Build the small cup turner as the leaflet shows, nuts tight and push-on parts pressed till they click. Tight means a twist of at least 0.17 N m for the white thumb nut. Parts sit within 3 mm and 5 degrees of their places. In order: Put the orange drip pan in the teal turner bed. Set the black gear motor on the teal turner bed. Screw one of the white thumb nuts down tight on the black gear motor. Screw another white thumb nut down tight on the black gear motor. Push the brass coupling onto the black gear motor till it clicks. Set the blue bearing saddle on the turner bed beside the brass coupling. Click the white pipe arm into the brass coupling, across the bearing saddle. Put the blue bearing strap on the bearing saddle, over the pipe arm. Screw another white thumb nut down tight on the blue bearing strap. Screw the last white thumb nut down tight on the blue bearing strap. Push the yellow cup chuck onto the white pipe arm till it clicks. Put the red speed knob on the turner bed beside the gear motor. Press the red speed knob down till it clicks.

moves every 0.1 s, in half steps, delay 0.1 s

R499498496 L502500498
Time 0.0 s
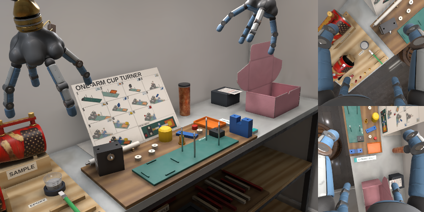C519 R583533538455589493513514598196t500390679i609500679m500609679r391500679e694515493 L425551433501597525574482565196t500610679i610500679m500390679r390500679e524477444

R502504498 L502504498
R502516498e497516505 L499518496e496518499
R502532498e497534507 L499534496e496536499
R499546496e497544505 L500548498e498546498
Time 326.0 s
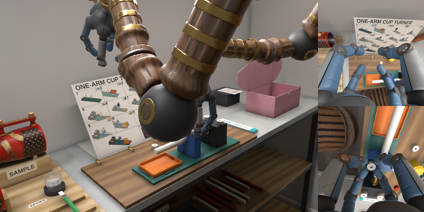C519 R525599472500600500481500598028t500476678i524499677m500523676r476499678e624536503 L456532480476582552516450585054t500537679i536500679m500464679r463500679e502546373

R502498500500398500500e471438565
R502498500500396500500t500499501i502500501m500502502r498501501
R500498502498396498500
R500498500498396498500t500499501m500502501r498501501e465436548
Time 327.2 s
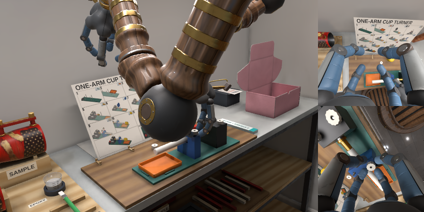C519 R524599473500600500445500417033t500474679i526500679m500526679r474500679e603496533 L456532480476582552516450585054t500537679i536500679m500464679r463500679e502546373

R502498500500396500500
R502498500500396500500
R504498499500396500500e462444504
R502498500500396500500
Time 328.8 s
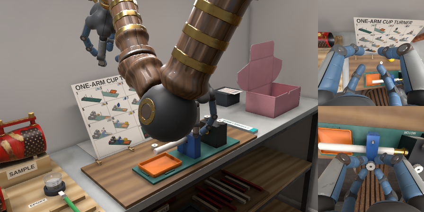C519 R524598473500600500600500494027t500477679i524500679m500524679r476500679e581465533 L456532480476582552516450585054t500537679i536500679m500464679r463500679e502546373

R504498499500524500500t500502500i497500499m500497499r503500499
R504500499500554500500t500506497i490500495m500490495r510500495
R502500500500586500500t500512494i483500491m500483491r517500491e528540508
R502498502500600500500t500514492i480500489m500480489r520500489
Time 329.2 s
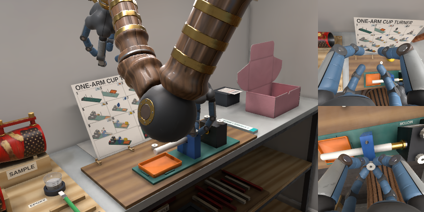C519 R524599473500600500590500456020t500480678i520500677m500519677r481501677e585470534 L456532480476582552516450585054t500537679i536500679m500464679r463500679e502546373

R502498500500602502500r519499489e534546507
R502498500500600502500
R502498500500600500500e533548501
R502498500500602500500i482501489m499482489
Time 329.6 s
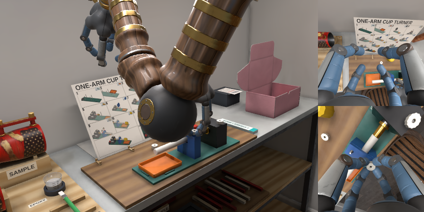C519 R524599473500600500534500406019t500481677i519499677m501519677r481501677e592480535 L456532480476582552516450585054t500537679i536500679m500464679r463500679e502546373

R504496499500602500500e532548497
R504496499500602500500
R504498499500600500500
R504496499500600500500e534552489
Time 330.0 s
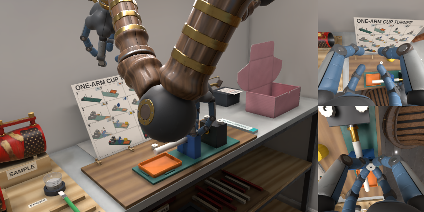C519 R524599473500600499459500409019t500481677i519500677m500519677r481501677e601492534 L456532480476582552516450585054t500537679i536500679m500464679r463500679e502546373

R504496499502602500500
R504498499502602500500
R504498499500602500500e534556479
R504496499500600500500i482502490m499482490r518498490
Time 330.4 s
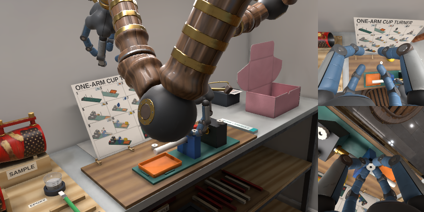C519 R524599473500600500407500464019t500481677i519500677m500519677r481501677e608504530 L456532480476582552516450585054t500537679i536500679m500464679r463500679e502546373

R504496499500600500500
R504496499500602500500e532560465
R504496499502602500500
R504498499502600500500
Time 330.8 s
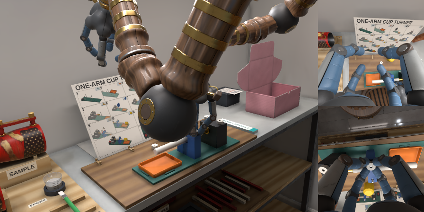C519 R524599473500600499408501538019t500481677i519500677m500519677r481501677e615517522 L456532480476582552516450585054t500537679i536500679m500464679r463500679e502546373

R502496500502600502500e527558454
R502496500502602502500
R502496500500602500500e523556442
R502496500500602500500
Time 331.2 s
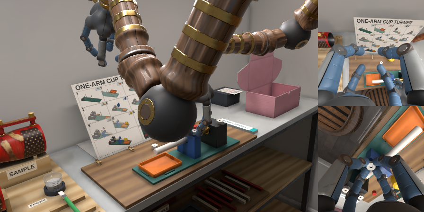C519 R524599473500600499460501592019t500481677i519500677m500519677r481500677e622531510 L456532480476582552516450585054t500537679i536500679m500464679r463500679e502546373

R502496500502600500500e517550435
R504496497502600502500
R504496497502594502500e511542436
R502496500500558500500
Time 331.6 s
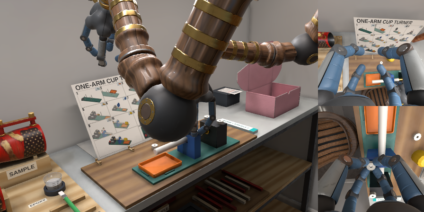C519 R524599473500600500533500594019t500480677i519499677m501519677r481501677e626542495 L456532480476582552516450585054t500537679i536500679m500464679r463500679e502546373

R502496500500520500500i481503489m497482489r518497489
hold
hold
hold
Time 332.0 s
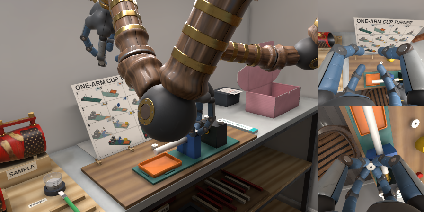C519 R524599473500600499541500591019t500480677i519499677m500518677r481500677e626543493 L456532480476582552516450585054t500537679i536500679m500464679r463500679e502546373

hold
hold
R502494500
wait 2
R502494500500530500500t500516490i475503484m497476485r524497485
R502494500500554500500t500518490i474503483m497475484r525497484e500518461
R502494500502540500500r526497483
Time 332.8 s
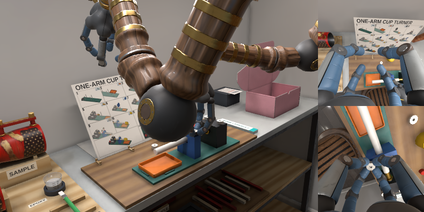C519 R524599473500600499558500581018t500481677i519500677m500518677r481500677e626545489 L456532480476582552516450585054t500537679i536500679m500464679r463500679e502546373

R502494500502516502500
hold
hold
R502494500500528500500
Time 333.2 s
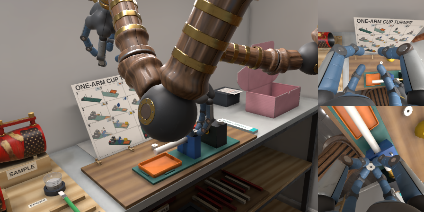C519 R524599473500600500564500577018t500481678i519500677m500518677r481500677e626545487 L456532480476582552516450585054t500537679i536500679m500464679r463500679e502546373

R502494500500554500500e495514466
R502494500500542500500
hold
hold
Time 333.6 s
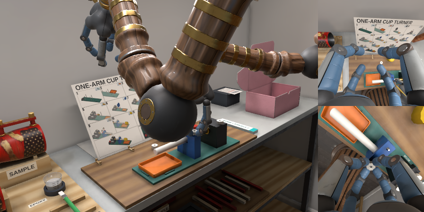C519 R524599473500600500581500558018t500481678i519499677m501519677r481501677e626548482 L456532480476582552516450585054t500537679i536500679m500464679r463500679e502546373

R502494500500530500500t500517489i474504483m497474483r526495483
R502494500500554500500e495512468
R502494500502540500500
R502494500502516502500
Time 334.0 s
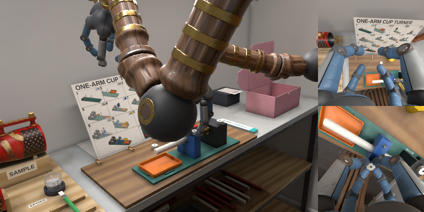C519 R524599473501600500593500537018t500481677i519499677m501518677r481501677e626550477 L456532480476582552516450585054t500537679i536500679m500464679r463500679e502546373

hold
hold
R502494502500496500500t500513492i480504488m496480488r520496488
R502494502500486500500t500505498i493502497m499493497r507498497
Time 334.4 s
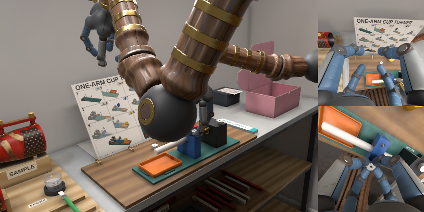C519 R524599473500600500593500537018t500481677i519499677m501519677r481501677e626550477 L456532480476582552516450585054t500537679i536500679m500464679r463500679e502546373

R502494502500456500500t500499500i501500500m500501500r499500500e496484538
R502494502500424500500i501500500
R502496502500408500500t500498499i501499499m501501499r499500499e495468573
R504498499500404500500t500498499i502499499m501501499r499501499
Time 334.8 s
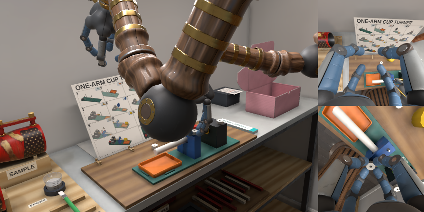C519 R524598473500600500572500570023t500479678i520500678m500521678r478500679e626547483 L456532480476582552516450585054t500537679i536500679m500464679r463500679e502545373

R504498499498404500500t500498500i503500500m501502500r499501499e490460578
R504498499498404500500m500502500
R504498501500404498500i501500500e484452573
R504500499500412498500t500499500i501500500m500501500r499500500
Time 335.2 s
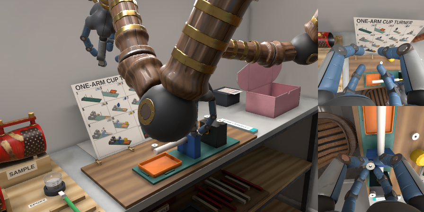C519 R524598473500600501508499600027t500477678i523499677m501523677r477501677e625539499 L456532480476582552516450585054t500537679i536500679m500464679r463500679e502546373

R504500499498446498500t500498501i502500501m499502501r498499501
hold
R504498499498498500500t500498501i502501501m499502501r498499501
Ri502501501m500502501
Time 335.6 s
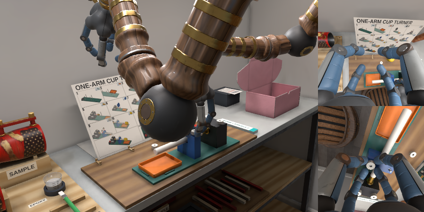C519 R524598473500600500475500597030t500475679i525499678m500524678r475500678e623533507 L456532480476582552516450585054t500537679i536500679m500464679r463500679e502546373

Rt500502501i499501501m500499501r502500501
R502500498500506500500t500505500i496500500m500496500r504500500e496498503
R502500498500510500500i495500500m500495500r505500500
R502500498500514500500t500504498i494500497m500494497r506500497
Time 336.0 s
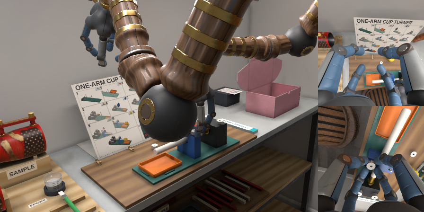C519 R524598473500600500478500597026t500478679i523500679m500523679r477500679e623533507 L456532480476582552516450585054t500537679i536500679m500464679r463500679e502546373

R502500500500522500500t500508496i488500494m500487494r512500494
R504498499500546500500t500512494i484500491m500484491r517500491
R504498499500562500500t500513493i482500490m499482490r519499490e510528459
R502498500500544500500t500513493i482502490m498482490r518498490
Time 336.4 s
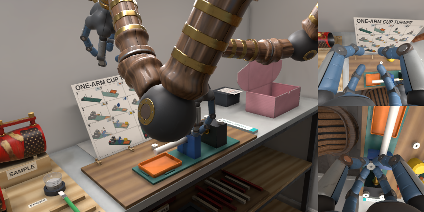C519 R524598473500600499510501600019t500481678i520498677m503519677r482503677e624538500 L456532480476582552516450585054t500537679i536500679m500464679r463500679e502546373

Rt500510495i485503492m495485492r513496493
Rt500508496i487505494m494488494r510494495
Rt500509495i486505493m494487493r512494493
R502498500502506502500t500513493i482506490m494482490r517494490
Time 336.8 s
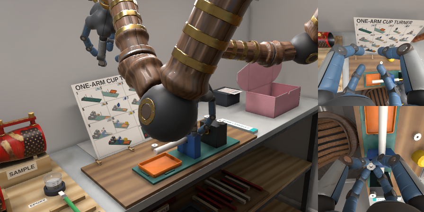C519 R524598473500600499516501599019t500480678i519497678m503519677r481503678e624539499 L456532480476582552516450585054t500537679i536500679m500464679r463500679e502546373

R502498500502530502500t500518489i475506484m494475484r525494484
R502496500500552500500i474506483r525493483
R502496500500540500500i475507483m493475483
Rt500518489r525491484e499502496
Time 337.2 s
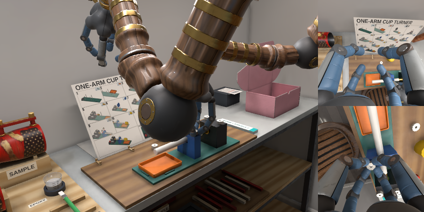C519 R524598473500600500540500592018t500481678i519497677m504518677r482504677e626543493 L456532480476582552516450585054t500537679i536500679m500464679r463500679e502546373

Ri475509484m491475484r525490484
hold
R502496500500506500500i475510484m490475484r525489484
R502496500500532500500
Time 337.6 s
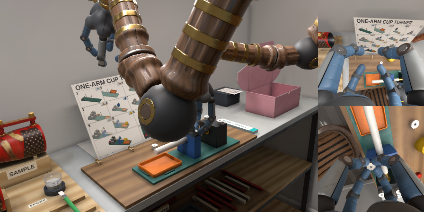C519 R524598473500600500542500591018t500481678i519497677m504518677r482504677e625542493 L456532480476582552516450585054t500537679i536500679m500464679r463500679e502546373

R502496500500554500500t501518489i475511484m490475484r525488484
R504496499500540500500e501512475
Rt501518488m489475483r525487483
hold
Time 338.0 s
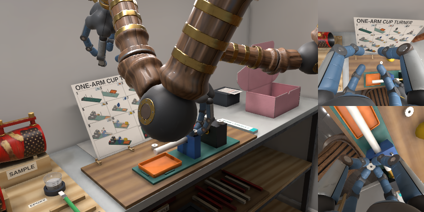C519 R524598473500600499563500578018t500481678i519497677m504518677r482503677e626545488 L456532480476582552516450585054t500537679i536500679m500464679r463500679e502546373

Ri475512483m488475483r525486483
R502496500500508500500
R502496500500532500500t501518489i475513484m488475484r525486483
R502496500502554500500
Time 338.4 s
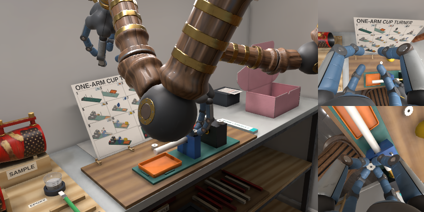C519 R524598473500600499569500572018t500481677i519498677m503518677r481502677e626546486 L456532480476582552516450585054t500537679i536500679m500464679r463500679e502546373

R504496499502542500500
Rt501519489i475513484m487475484r526485483e499502496
R504496499500504502500
Rt501519489i475514483m487475483r526484482
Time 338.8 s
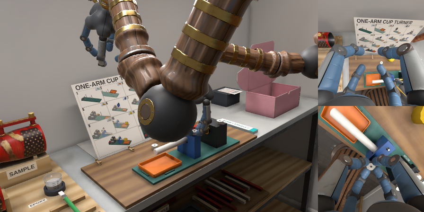C519 R524598473501600500581500559018t500481677i519498677m503518677r481502677e626548482 L456532480476582552516450585054t500537679i536500679m500464679r463500679e502546373

hold
Rt501519488i475515483m486475483
Rt501519488
Rt501510495i487504493m496487493r515494492 L506506501496504503500t500495500i495500500m500505500r505500500
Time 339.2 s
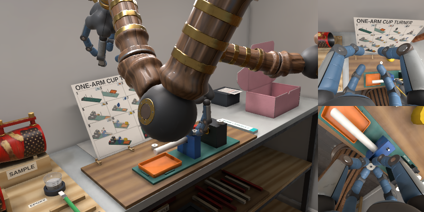C519 R524598473500600500580500559018t500481678i519498677m502518677r481502677e626548482 L456532480476582552516450585054t500537679i536500679m500464679r463500679e502546373

Rt500500501i500499500m501500500r500501500 L513524505493510504500t500490500m500509500r510500500
R502490500t500499500i501500500m500501500r499500500 L525550511485522507500t500496500i495500500m500505500r505500500
R502480502t500499500i501501500m499501500r498499500 L534578517474536514500t500495500i495500500m500505500r505500500e506502501
R507466515503496504500t500498499i501501499m499501499r498499499 L541596522469546517500t500499500i498500500m500501500r501500500
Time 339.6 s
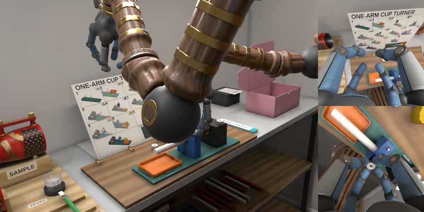C519 R524597473500600500581500559022t500479679i521497678m503521678r479503678e626548482 L459540482479585548529459586040t500530679i531500679m500470679r470500679e504546373

R516452536508488509500t500496500i503501500m499503500r496499500 L546606525468552515500t500492497i489500495m500511495r512500495e496498503
R522448555513478514500t500496500i505502501m499505501r496499501 L546604525469550510500t500499500i498500500m500502500r502500500e489496504
R524456568516472517500m498505501r496498501e551498520 L541590520473546508500t500494497i491500496m500509496r509500496e483492508
R526464574518468517500t500498501i503501501e560494524 L539580519477542507500t500503501i504500502m500496502r496500502e482490510
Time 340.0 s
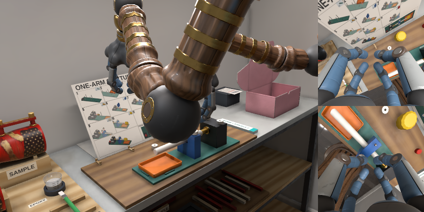C519 R527587482491599507573502568029t500475678i524499678m502524678r476501678e631547486 L468564486485593533563483576030t500525678i525500677m500476677r476500677e504546374

R527464582520466518500e571482545 L537582519478542504500t500499500i498500499m500502499r503500499e478488513
R529462592524464519500e583468565 L537590521478546503500t500493497i490500495m500510495r510500495e473484520
R533460599530460518500m499501501e593456575 L542598524476552503500t500487493i481500490m500518490r519500490e467480529
R536458605534458517500e602444577 L546606525476556501500t500504502i505500503m500494503r493500503e465476538
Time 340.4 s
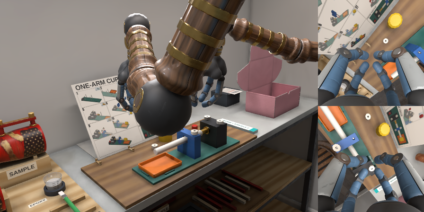C519 R533578504472594521549495587033t500474679i526499678m500526678r474500678e653541498 L477586491492598519588499547011t500517674i514500672m500486672r487500672e498543378

R537456611537458519500i501501500e609432573 L546608523475558497500m500487507e467474548
R537454611539460519500e611424565 L541604522476556495500e471472557
R537454609542460516500e607432541 L537586519483548495500e479474557
R535454609544462513500e601436526 L527560513489534496500i502500501e487480546
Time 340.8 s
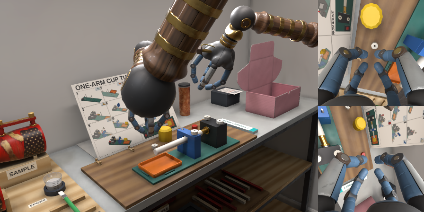C519 R540568529452580535522472594034t500473679i526500678m500527679r474500678e677526511 L486609496498600503600502508033t500526678i526500678m500474678r474500678e492537389

R534456607546466513500e593430524 L516534507495520495500
R532458604546468513500 L506512501
R527464588541474510500 L502502498
R519472563530482506500 L499500496500500500500
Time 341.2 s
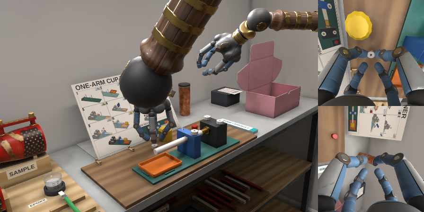C519 R546559552436562545504444583034t500473679i526500678m500527679r474500678e695511515 L489614497500600500600500499033t500527679i526500679m500474679r473500678e492536393

R509482535519490504500
R503492514
hold
hold
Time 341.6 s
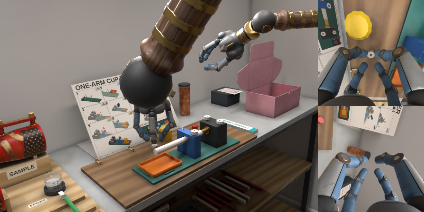C519 R548557557433558547501437578034t500473679i526500678m500527679r474500678e698509515 L489614497500600500600500499033t500527679i526500679m500474679r473500678e492536393

hold
hold
hold
R497500496
hold
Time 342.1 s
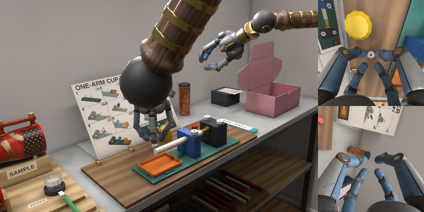C519 R548557557433557547501437578034t500473679i526500678m500527679r474500678e698509515 L489614497500600500600500499033t500527679i526500679m500474679r473500678e492536393

L497498496
R499498496
hold
hold
L502506498
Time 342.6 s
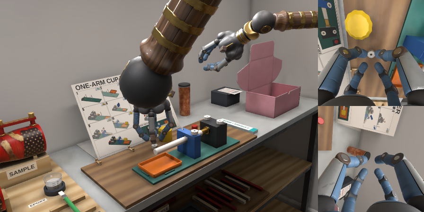C519 R547557557433557547501437578034t500473679i526500678m500527679r474500678e698510515 L488614497500600500600500499033t500527679i526500679m500474679r473500678e491536393

L502516498
L502526498
L500532498
L499526496
